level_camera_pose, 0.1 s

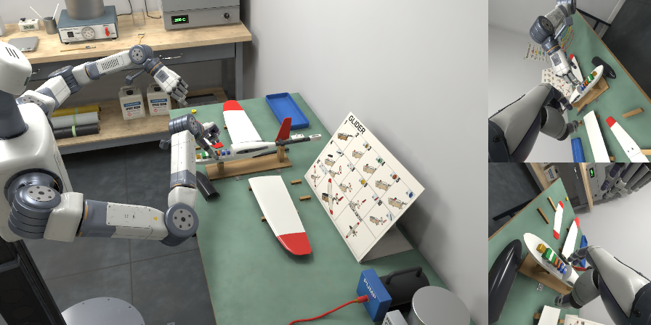R -109 856 1164, 54 84 7, -9 -2 100, 77, tips 15 2 125, 23 94 126, 6 94 125, -10 40 66, -21 39 60. L -235 761 1344, 54 81 21, -45 7 89, 13, tips 15 -28 124, 15 -67 125, 6 -44 74, -10 -40 66, -21 -39 60. Base. Camera 1000, 0 62 78, 100 1 0
R473714541554584507491498600077t500500500i500500500m500500500r500500500l500500500 L441690586554581521455507589013t500500500i500500500m500500500r500500500l500500500 B500500500

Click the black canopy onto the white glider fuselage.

R472714536551586497507499600067t500508500i500495500m500496500r500500499l500500499
